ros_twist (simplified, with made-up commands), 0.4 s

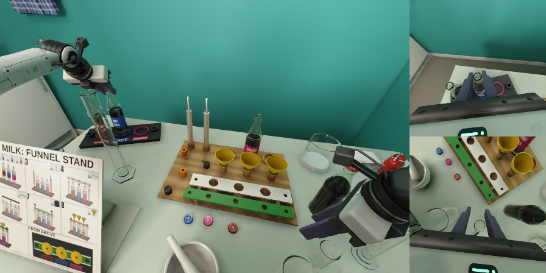R 385 -189 121, 18 20 -96, 74 -67 0, 42. L 736 555 234, 68 20 -71, 28 -96 0, 26. Base. Head 12 38. Camera 155 18 524, 77 16 -62, 21 -98 0

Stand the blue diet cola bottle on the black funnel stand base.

right_twist: {linear: {x: 0.000, y: 0.000, z: 0.000}, angular: {x: 0.00, y: 0.00, z: 0.00}}
right_gripper: {position: 0.042}
left_twist: {linear: {x: 0.004, y: -0.001, z: -0.038}, angular: {x: 0.00, y: 0.00, z: 0.00}}
left_gripper: {position: 0.017}
cmd_vel: {linear: {x: 0.000, y: 0.000}, angular: {z: 0.000}}
head: {pan: 0.00, tilt: 0.00}
